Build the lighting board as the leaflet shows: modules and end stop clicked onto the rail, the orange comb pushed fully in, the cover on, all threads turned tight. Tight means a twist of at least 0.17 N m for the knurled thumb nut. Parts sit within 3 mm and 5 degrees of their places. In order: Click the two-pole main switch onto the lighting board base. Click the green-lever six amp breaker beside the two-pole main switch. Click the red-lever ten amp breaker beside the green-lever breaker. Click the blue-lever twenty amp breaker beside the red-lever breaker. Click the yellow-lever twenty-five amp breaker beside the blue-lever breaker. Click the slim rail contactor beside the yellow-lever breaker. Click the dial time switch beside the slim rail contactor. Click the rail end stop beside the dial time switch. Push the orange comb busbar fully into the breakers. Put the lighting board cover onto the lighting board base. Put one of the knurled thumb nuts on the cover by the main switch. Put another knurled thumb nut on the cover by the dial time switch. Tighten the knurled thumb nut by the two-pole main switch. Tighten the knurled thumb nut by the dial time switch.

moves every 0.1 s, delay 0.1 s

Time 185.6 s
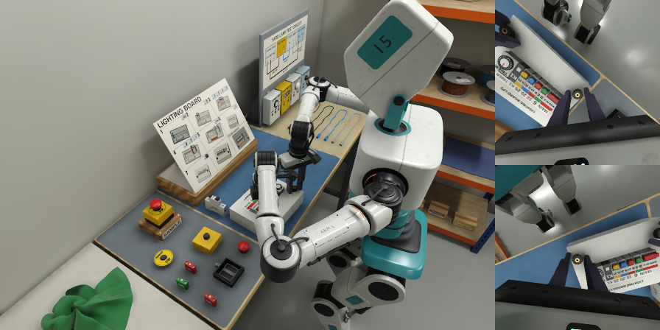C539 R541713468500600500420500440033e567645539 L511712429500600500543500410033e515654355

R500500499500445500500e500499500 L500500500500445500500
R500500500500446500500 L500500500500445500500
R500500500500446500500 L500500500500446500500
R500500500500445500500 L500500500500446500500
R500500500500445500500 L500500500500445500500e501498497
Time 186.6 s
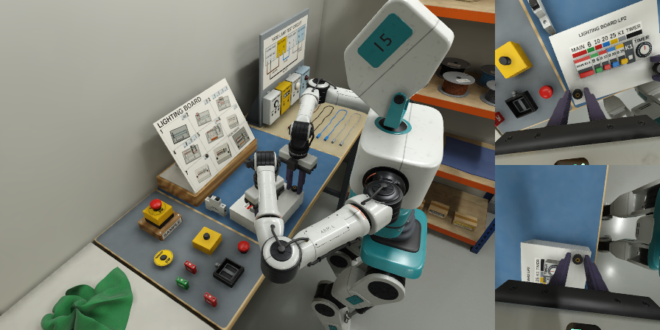C539 R541713468500600500584500446033e567647539 L511712429500600500559500581033e515654355

R500500501500522500500 L500500500499446500500
R500499500500544500500 L500500500499446500500
R500499500500553500500 L500500500500445500500
R500499500500554500500 L500500500500445500500e500497500
R500499500500555500504 L500500500500446500500
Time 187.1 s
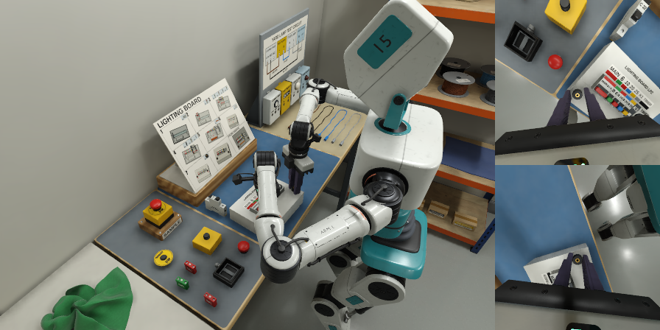C539 R541713468500600500526500403024e567647539 L511712429500600500461500592033e515654355

R500499500500555500500 L500499500500446500500
R500499500500555500500 L501499500500445500500
R500499500500554500500 L501500500499449500484
R500499500500554500500 L500501500499469500500
R500499500500555500500e500492499 L500500500500493500500
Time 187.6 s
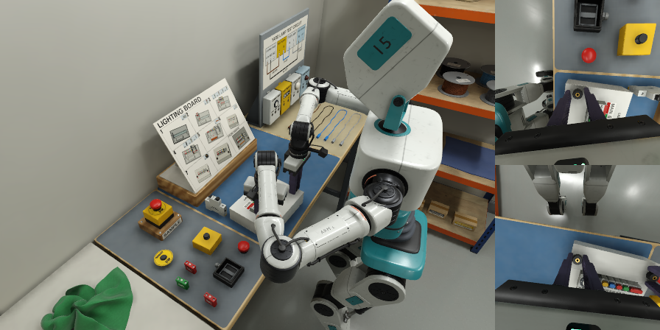C539 R541713468500600500438500421024e567646539 L511712429500600500405500531033e515654355

R500499500500555500500 L500500499500521500500
R500499500500555500500 L500500499500544500500
R500499500500555500500 L500500500500553500500
R500499500500554500500 L500500500500554500500
R499499500500554500500 L500500500500555500500e500499500
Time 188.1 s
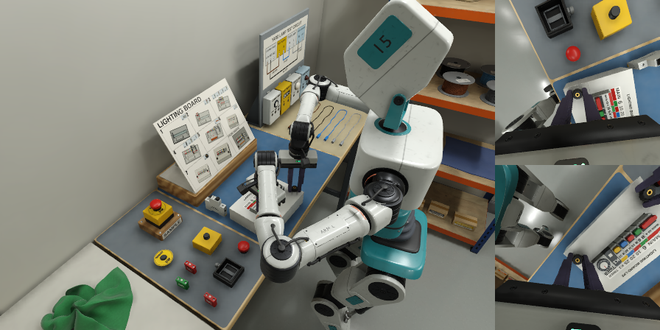C539 R541713468500600500403500523024e567643539 L511712429500600500448500585024e515654355

R499499500500555500500 L500500500500555500500
R499499500500555500500 L500500500500555500500
R499499500500555500500 L500500500500555500500
R499499500500555500500 L500500500500555500500
R499499500500555500500 L500500500500554499500e500498499
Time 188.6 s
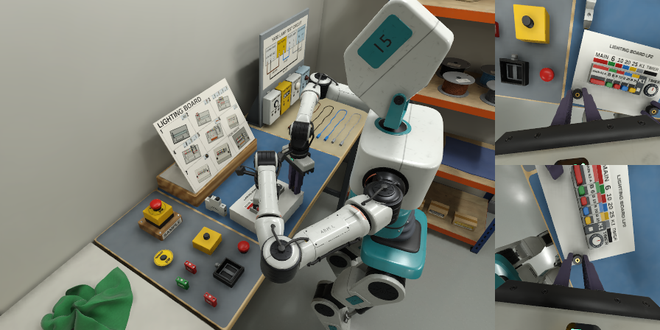C539 R541713468500600500460500592024e567641539 L511712429500600500537500593024e515654355

R499499500500554500500 L500500500500554499500
R499499500500554500500 L500500500500555500500
R499499500500555500500 L500500500501555500500
R499499500500555500500 L500500500500555499500
R499499500500555500500 L500500500500555500500
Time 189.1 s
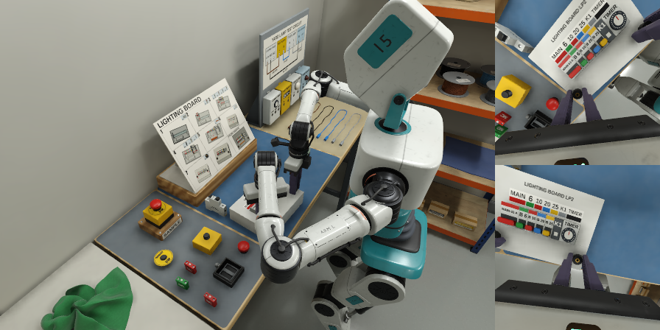C539 R541713468500600500566500575024e567638538 L511712429500600500600500505024e515655355

R499499500500555500500 L500500500500554500500e500498500
R499499500500555500500 L500500500500554500500
R500499500500551500500 L500500500500555500500
R500499500500532500500e501492498 L500500500500555499500
L501499500500555499500
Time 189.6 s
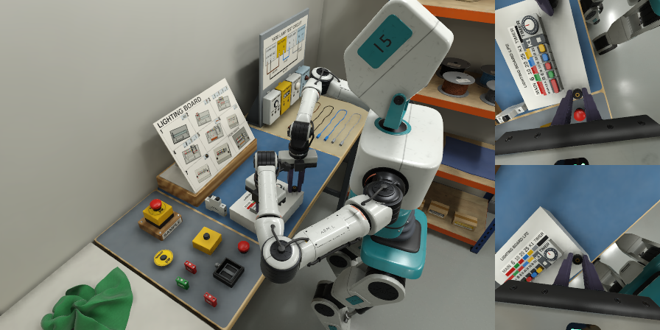C539 R541713468500600500600500496024e568635538 L511712429500600500556500417024e515655355

L501499500500554500500e500499500
L501499500500554500500
L501499500500555500500
L500499500500555500500
L500499500500555500500e500498499
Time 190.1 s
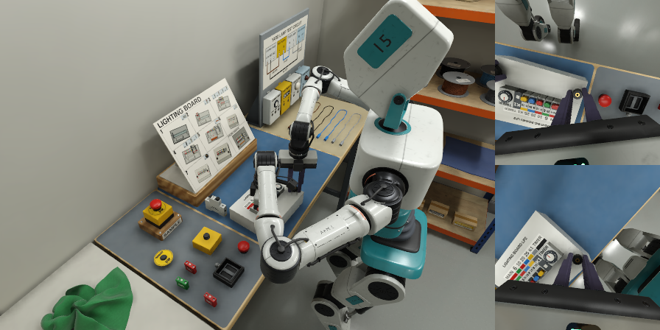C539 R541713468500600500600500495024e568635538 L511712429500600500458500409024e515655355

L500499500500555500500
L500499500500554500500
L500499500500551500500
L500499499500532500500
L500499499500511500500
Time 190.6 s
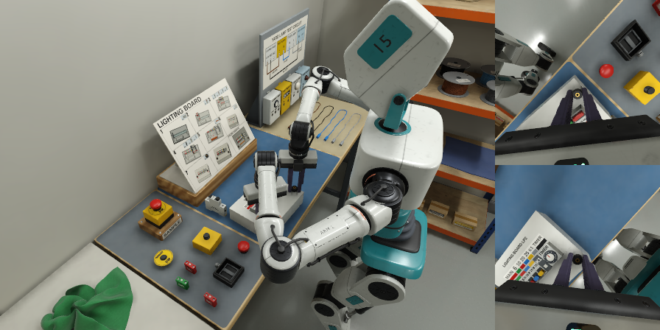C539 R541713468500600500600500495024e568635538 L511712429500600500404500473024e515655355

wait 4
R500498500
hold
hold
R500498500500500500510
R500498500500496500509
R500498500500477500500
R500498500500457500500
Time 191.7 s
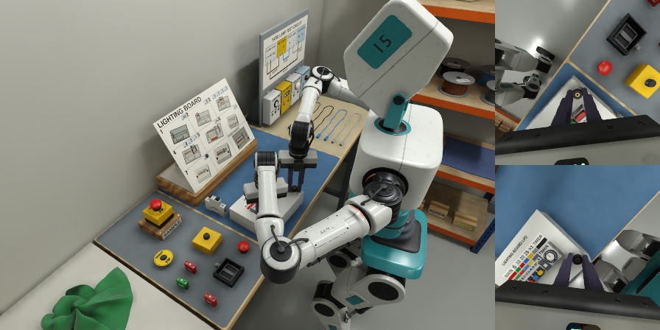C539 R541713468500600500600500502030e568635538 L511712429500600500403500477024e515655355

R500499500500447500500
R500500500500445500500
R501501499500446500500
R500500499500446500500
R500500500500445500500
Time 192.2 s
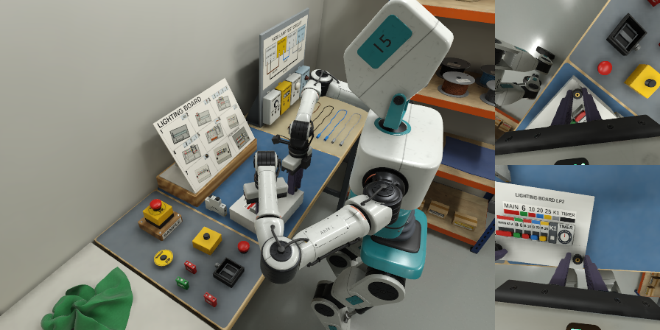C539 R541712468500600500545500589033e567639538 L511712429500600500403500477024e515655355

R500500500500445500500 L500499500500500500510
R500500500500446501500 L500499500500499500509
R500500500500446501500 L500499500500495500500
R501500500500445500500 L500499500500477500500
R500500500500445500500 L500500500500457500500e500496499
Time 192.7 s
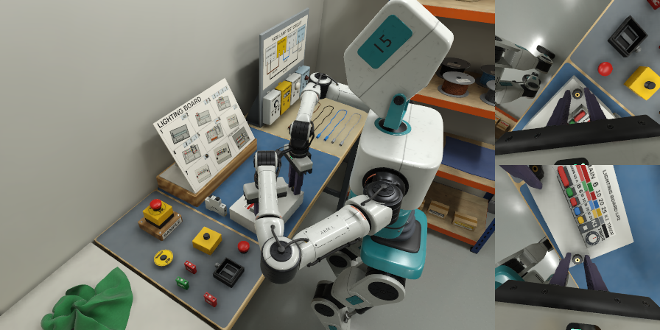C539 R541712468500600500455500589033e567641539 L511712429499600500405499470034e515655355

R500500500500446500500 L500501500500447499500
R500500500500446500500 L500500500500445500500
R500500500500445500500 L500500500500445500500
R500500500500445500500 L501500500500446500500
R500500500500446500500 L500500499500446500500
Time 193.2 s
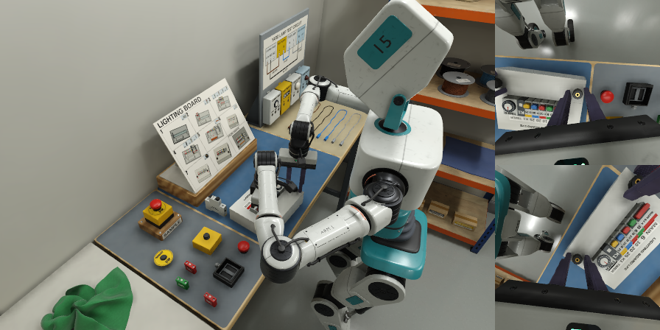C539 R541712468500600500400500508033e567644539 L511712429500600500473500404033e515655355

R500500500500446500500 L500500500500445500500
R500500500501445500500e499498499 L500500500500445500500e499497501
R500500500501445500500 L500500500500445500500
R500500500500446500500 L500500500500445500500
R500500500500446500500 L500500500500446500500
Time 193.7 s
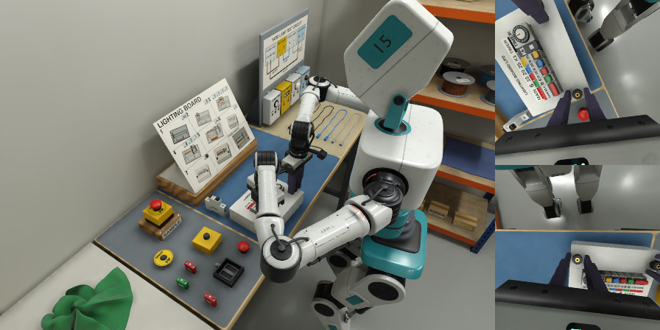C539 R541712468500600500442500418033e567645539 L511712429500600500569500428033e515654355

R500500500500445500500 L500500500500446500500
R500500499500445500500 L500500500500445500500
R500500500500446500500 L500500500500445500500e500496500
R500500500500446500500 L500500500500446500500
R500500500500445500500 L500499500500446500500
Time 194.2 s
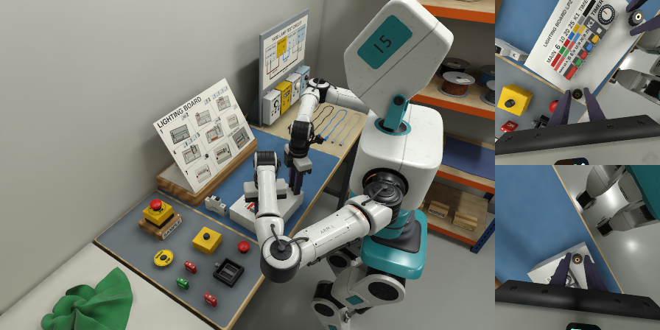C539 R541712468500600499549500413033e567647539 L511712429500600500595500531033e515654355

R500500500501449500484 L500500500500445500500
R500500500501469500500 L500500500500445500500
R500500500500493500500 L500500500500445500500
R500500500500521500500 L500500500500445500500
R500500500500543500500 L500500500500446500500e500496501
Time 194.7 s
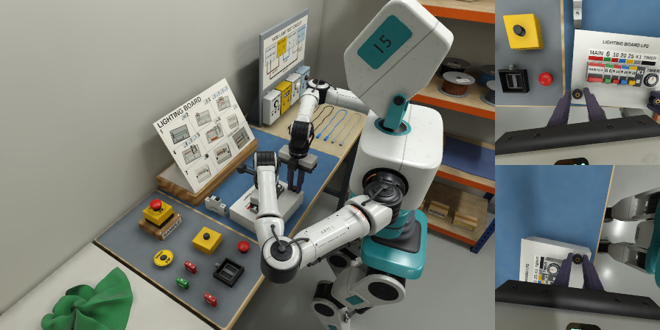C539 R541712468500600500576500435024e566647538 L511712429500600500521500598033e515655355

R500500500500553500500 L500500500499446500500
R500500500500555500500 L500500500499445500500
R500500500500555500504 L501500500500445500500
R500500500500555500500 L500500500500446500500
R500500500500555500500 L500500500500446500500
